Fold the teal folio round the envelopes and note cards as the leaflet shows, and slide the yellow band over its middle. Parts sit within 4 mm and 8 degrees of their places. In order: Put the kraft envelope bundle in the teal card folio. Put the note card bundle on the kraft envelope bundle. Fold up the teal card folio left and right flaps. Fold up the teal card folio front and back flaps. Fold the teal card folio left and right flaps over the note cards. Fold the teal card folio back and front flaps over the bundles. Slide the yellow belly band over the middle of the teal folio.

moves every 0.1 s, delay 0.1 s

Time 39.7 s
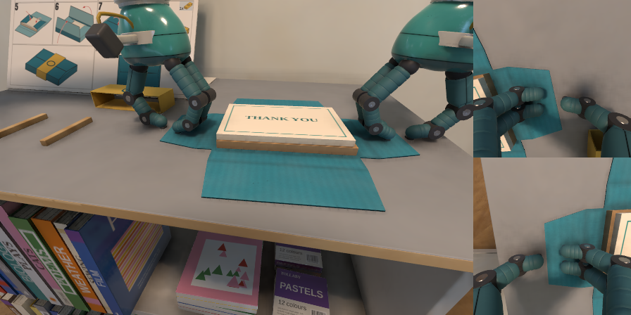C532 R550534318492600501401491511020t500481629i512518631m488518631e616465275 L474535325508600497407509535020t500519629i512482630m488482630e400455312 E511532

R500501500 L501502500
R499502500 L501503500
R499502500
Lt500501501
L501502500
Lt500501502
hold
R498501501 L503501500
R496501501 L505500499
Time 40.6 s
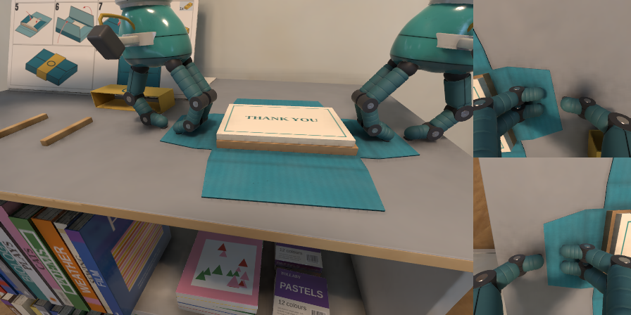C532 R549534318492600501401492511020t500481629i512518631m488518631e615465276 L474535325508600497407509535020t500519629i512482630m488482630e400455312 E511532

R495501501t500499501 L506501499
R495501501 L506501499
L504501500
L503501500500500499500
R498500500t500501501 L502499500
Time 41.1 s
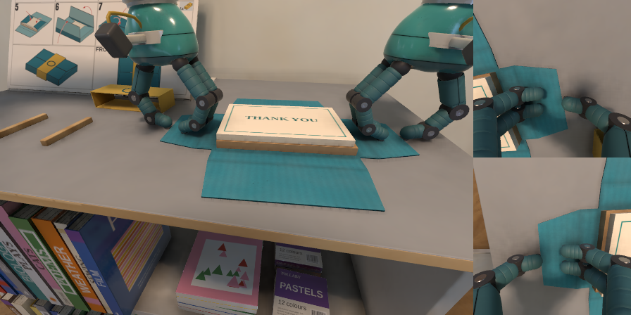C532 R548534318492600501401492511021t500479629i512518631m488518631e614465277 L476535325508600497407508535022t500521630i512482630m488482630e402456313 E511532

R498497500t500502501 L501497500
R498495500 L502495501t500498500
R498492501 L502492500t500497499
R497490501t500503499 L504490500
R494489501t500504498 L505490499t500496498
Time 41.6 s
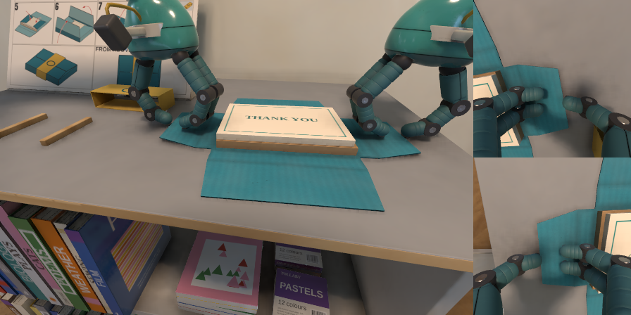C532 R547532318492600501401492511022t500479631i512518631m488518631e614464277 L477532325509600497407509535023t500522631i512482630m488482630e402455313 E511532

R491488502 L509489499t500495497
R488488502t500506497 L512488499
R485489502t500507496 L515488499t500493496
R483491502t500509496 L517491498t500492497
R481494503t500509496 L518495498t500493498
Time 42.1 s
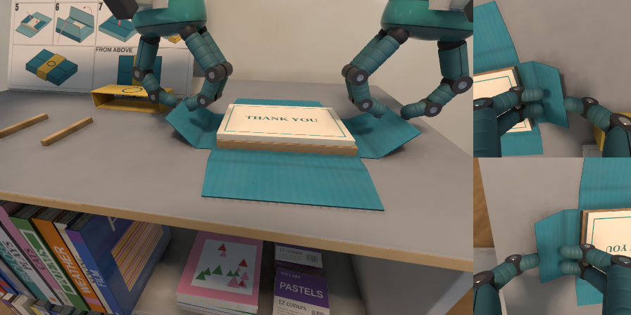C532 R544526319492600501401492511024t500477631i512518631m488518631e612462279 L480526325508600497406509534023t500522629i512482630m488482630e404452314 E511532

R481497503t500508498 L517498497t500495500
R485500502 L514499497
R489500502t500500502 L511500498t500501502
R494500501t500497503 Lt500502503
Rt500496504 L502501499t500504503
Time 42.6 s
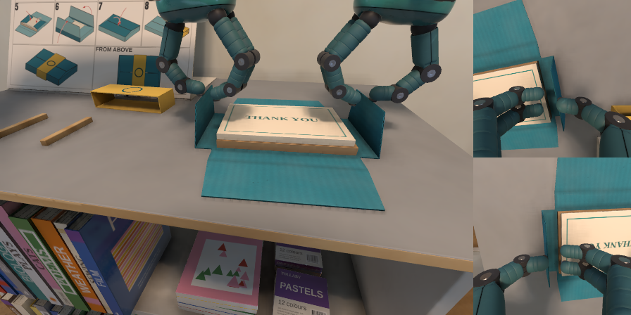C532 R536523320492600501401492511014t500487626i512518631m488518631e607462284 L488523324509600497407509535015t500514627i512482630m488482630e411452317 E511532

Rt500495504 Lt500504504
Rt500494504 Lt500505504
Rt500494504 Lt500505504
Rt500494505 Lt500506504
Rt500494505 Lt500506504
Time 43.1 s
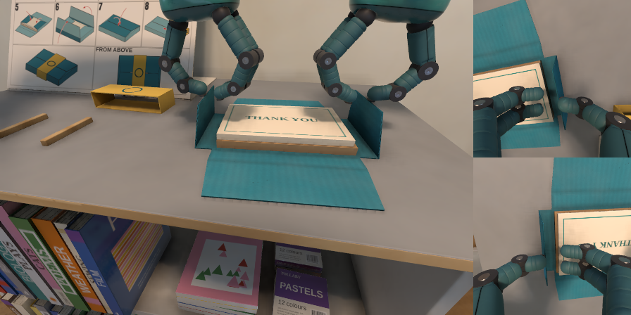C532 R535523320491600501401491511017t500484628i512518631m488518631e606462284 L489523324509600497407509535017t500516628i512482630m488482630e411452317 E511532

R501502500t500493505 L499502501499497500500t500506504
R504500500e504496497 L497499502499492500500t500506504
R511499499500500502500t500493504e509495492 L491499504499489499500
R520502498500500504500 L481501505499489497500
R526508497500500506500t500497502 L475506505499491494500
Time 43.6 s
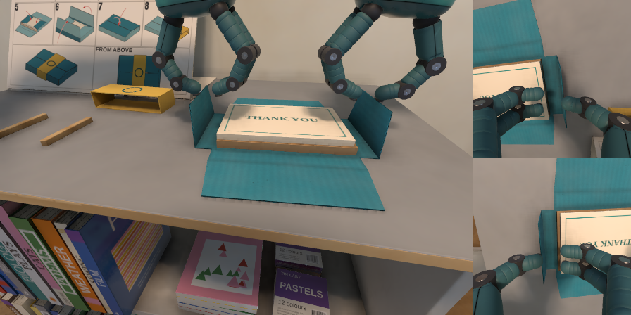C532 R537521320491600501401491511022t500479631i512518631m488518631e608460282 L487522324510599498404510525022t500521631i512482630m488482630e409451316 E511532

R526515497501500507500 L474514504498496493500t500498498e466503482
R519521497501500507500t500503498 L480521502498499494500t500497497
R509523499t500504497 L491524501499500496500
R499520501500500502500t500504497 L501521500500500498500t500498499
R491511502500500500500 L508512499500500500500
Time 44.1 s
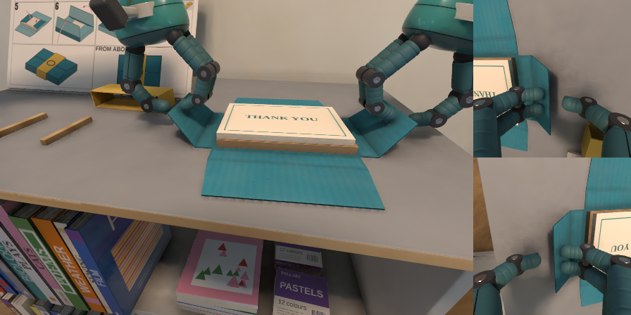C532 R547529318481598502403480511023t500477632i512518631m488518631e618464272 L477528326519598496404520517022t500521630i512482630m488482630e396454309 E511532

R486502501500500498500 L514502498500500502500
R483494502500500495500 L518494499501500505500
R483492502499500494500 L517491499502500506500
R486491502499500494500 L513491498502500506500
R492493501500500495500 L508494498501500504500
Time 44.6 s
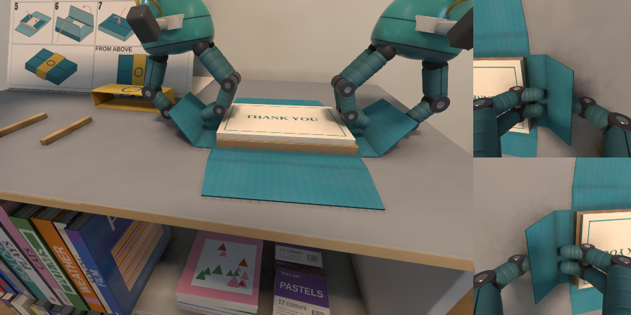C532 R540531319486599502402485511021t500480630i512518631m488518631e612466279 L484531325515599497403515518020t500519630i512482630m488482630e404455314 E511532

R496497500 L504497499500500502500
Rt500501500
R500500500
hold
Ri500497500m500497500 Lt500497499i500502500m500502500
